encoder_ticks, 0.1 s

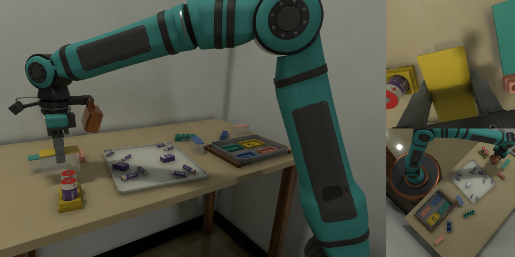R joints -57 17 91 0 71 137, 474 631 79, 0 0 -100, 99 17 0, 47. Camera -243 541 367, 88 -37 -29, -37 -93 6
1402,2240,3089,2048,2859,3607,47

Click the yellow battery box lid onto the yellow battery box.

1396,2227,3084,2049,2878,3478,39
